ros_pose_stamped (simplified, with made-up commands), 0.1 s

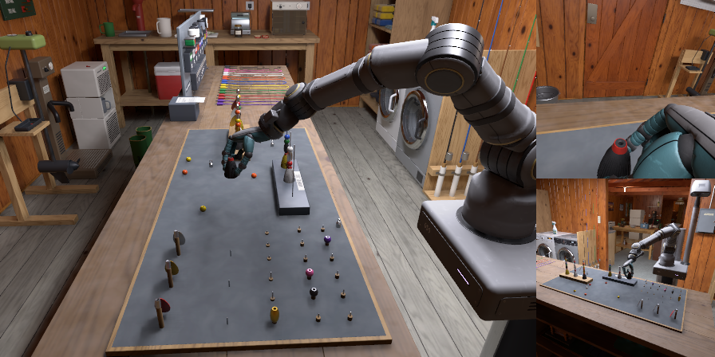R 606 -154 148, 37 42 -83, 76 -65 0, 13, tips 12 22 105, 13 57 106, 6 37 57. Base. Camera 571 638 535, -5 -88 -46, -100 6 0
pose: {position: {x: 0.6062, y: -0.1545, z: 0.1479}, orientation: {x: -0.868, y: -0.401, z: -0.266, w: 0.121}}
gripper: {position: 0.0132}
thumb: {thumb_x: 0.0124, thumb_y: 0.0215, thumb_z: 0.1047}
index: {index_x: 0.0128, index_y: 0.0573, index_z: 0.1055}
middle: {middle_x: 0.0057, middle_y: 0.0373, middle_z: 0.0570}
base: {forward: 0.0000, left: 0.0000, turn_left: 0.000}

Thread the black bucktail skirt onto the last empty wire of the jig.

pose: {position: {x: 0.5533, y: -0.1748, z: 0.1766}, orientation: {x: -0.859, y: -0.423, z: -0.259, w: 0.130}}
gripper: {position: 0.0000}
thumb: {thumb_x: 0.0127, thumb_y: 0.0279, thumb_z: 0.1033}
index: {index_x: 0.0133, index_y: 0.0508, index_z: 0.1038}
middle: {middle_x: 0.0057, middle_y: 0.0373, middle_z: 0.0569}
base: {forward: 0.0000, left: -0.0001, turn_left: 0.000}
